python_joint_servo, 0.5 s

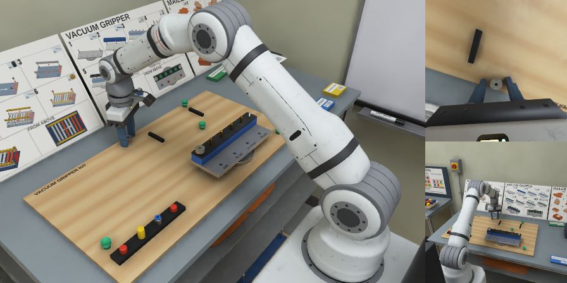R joints -1 49 75 0 56 -24, 714 14 25, 0 -1 -100, -43 90 0, 42. Torso joints 435. Base. Camera -35 549 680, 50 -62 -60, -78 -63 1
arm.servo_j([-0.023, 0.848, 1.310, -0.007, 0.985, -0.417])
arm.gripper.move(0.042)
torso.move(0.435)
base.move(0.000, 0.000, 0.000)

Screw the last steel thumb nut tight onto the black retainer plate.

arm.servo_j([-0.023, 0.849, 1.306, -0.007, 0.988, -0.417])
arm.gripper.move(0.000)
